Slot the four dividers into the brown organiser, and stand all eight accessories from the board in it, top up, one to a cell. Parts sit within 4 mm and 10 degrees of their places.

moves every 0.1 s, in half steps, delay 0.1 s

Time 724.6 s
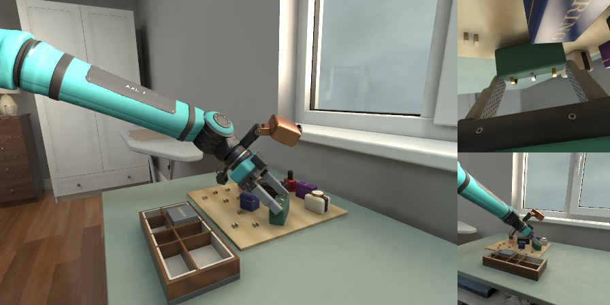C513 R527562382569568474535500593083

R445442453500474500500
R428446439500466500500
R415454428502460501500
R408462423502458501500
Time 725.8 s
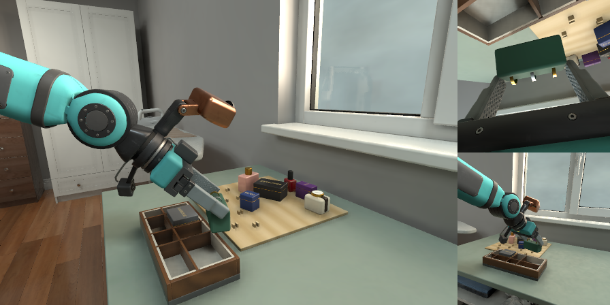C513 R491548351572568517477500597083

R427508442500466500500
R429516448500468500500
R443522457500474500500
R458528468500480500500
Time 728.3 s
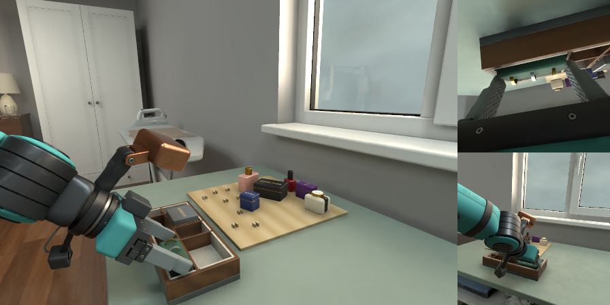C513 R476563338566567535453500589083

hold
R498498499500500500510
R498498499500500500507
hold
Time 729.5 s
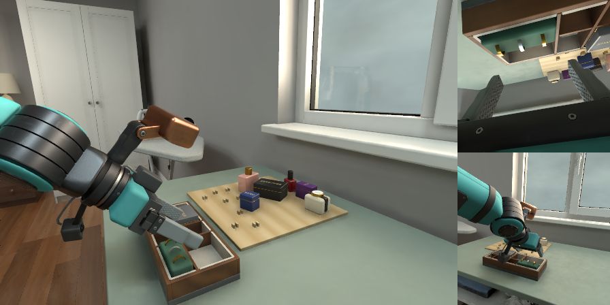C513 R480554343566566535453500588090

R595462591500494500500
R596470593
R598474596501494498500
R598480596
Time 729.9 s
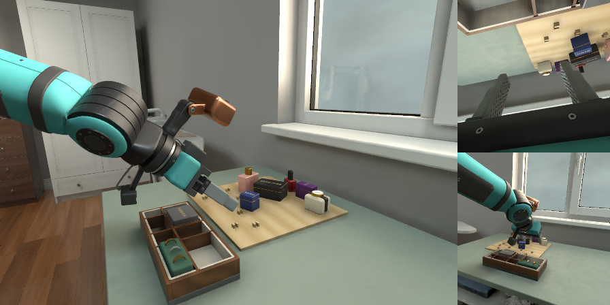C513 R496548358564567537451500587070

R600484597501494498500
R600490597
R600494597501494498500
R600498597
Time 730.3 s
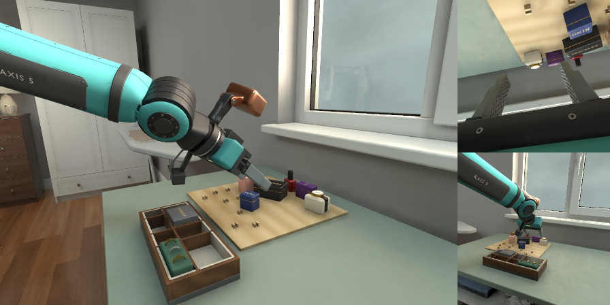C513 R512546374564567538448500585070

R600500597501494498500
R600506597
R598510596503494499500
R598516594
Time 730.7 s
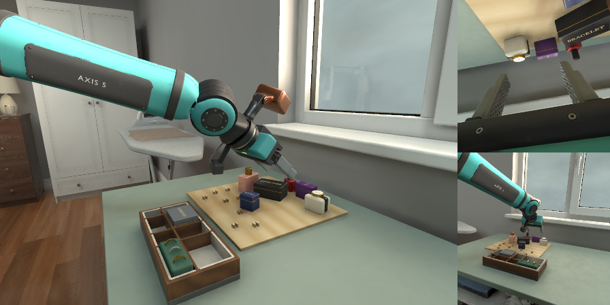C513 R529546391563567540446500584070

R596522593501494498500
R590528587
R578536574501496498500
R558540557
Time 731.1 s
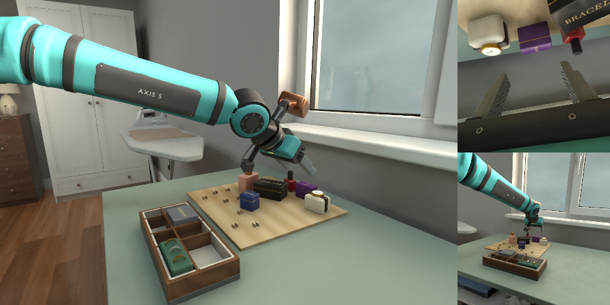C513 R544551406561567542444500583070

R538542537
R521534520
hold
R501506503500498500500
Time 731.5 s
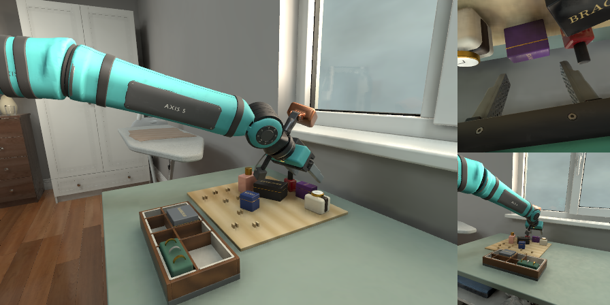C513 R551558413561566543443500582070

R498500499
hold
hold
R499508497
R499518497
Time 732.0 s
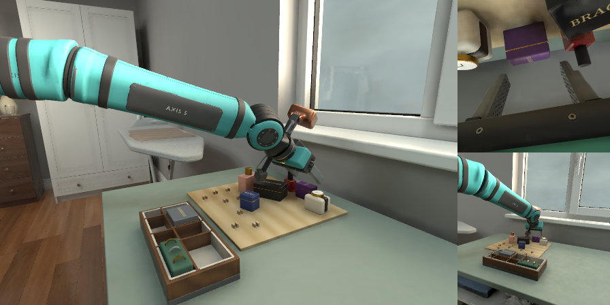C513 R551558413561567543442500582070

R499524497
R499524497
R499518497
R499514497
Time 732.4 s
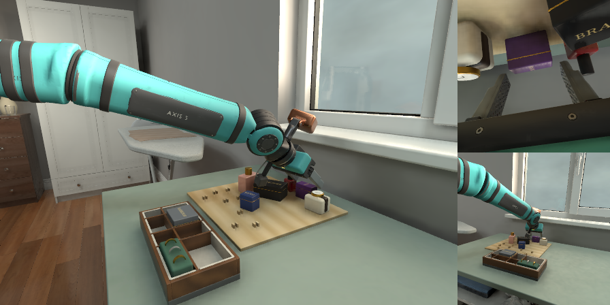C513 R551562413561567543442500582070

R498508499
hold
hold
hold
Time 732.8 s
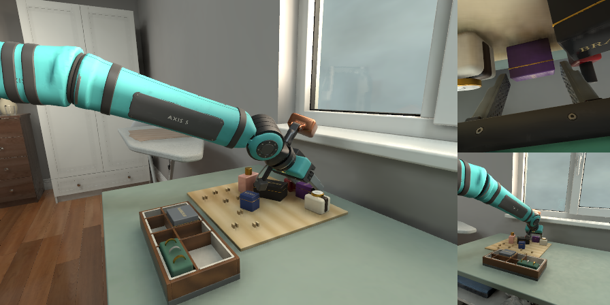C513 R551564413561567543442500582070

R498496499500500500475
hold
hold
hold
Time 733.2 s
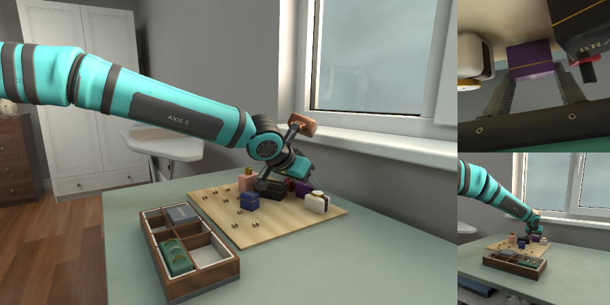C513 R551564413561567543442500582053

R499486497
R499468497
R493446495501504498500
R483426494501510498500
R466420488501520498500
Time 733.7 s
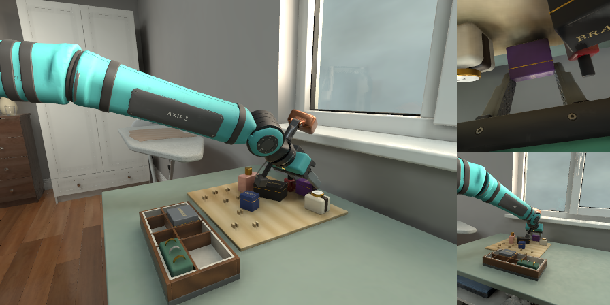C513 R551561413561567543443500582053

R447422481500530500500
R430434475500540500500
R423448473500546500500
R420458469500548500500
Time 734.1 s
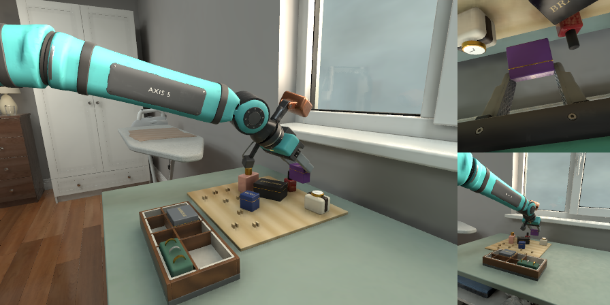C513 R544549410567566534455500589053

R417466471500548500500
R416472468500550500500
R416476468500550500500
R416478466498550499500
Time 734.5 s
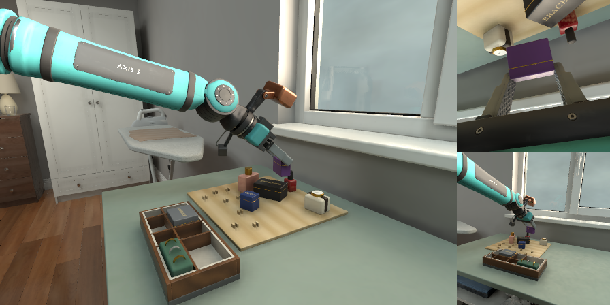C513 R531543405573566515480500598053

R416482468498550499500
R414484467498550499500
R413488469500550500500
R411492469500550500500
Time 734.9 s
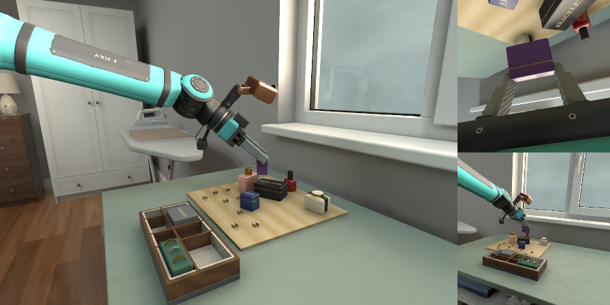C513 R517540400575566494508500600053

R411494469499550502500
R411496469499550502500
R411498469499550502500
R409502468499550502500
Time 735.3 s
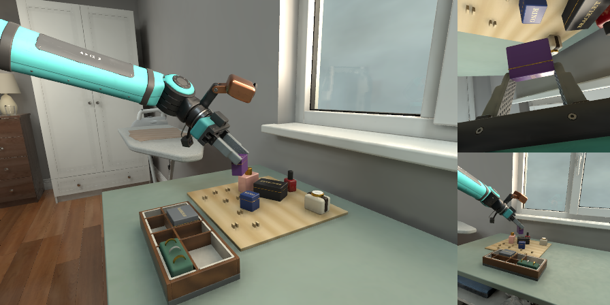C513 R503539395571566474535500594053

R409506470499550502500
R409508470499550502500
R408510472499550502500
R406514471499548502500
